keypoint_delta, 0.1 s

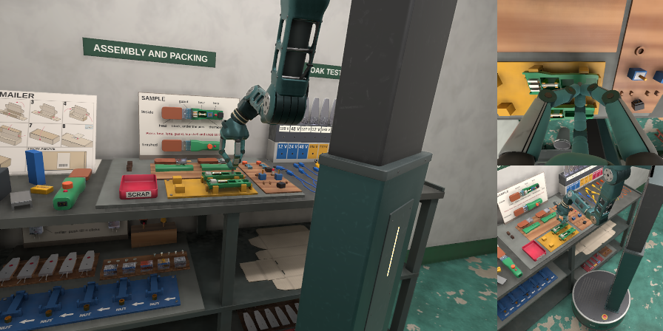R -32 277 997, 2 100 1, 98 -2 -19, 0, tips 0 -8 153, 6 4 153, -7 4 153. Base. Camera 357, 2 27 96, 100 -8 0

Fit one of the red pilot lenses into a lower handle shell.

R500509500496500501505500499t500505498i492496496m507496497 B500500500
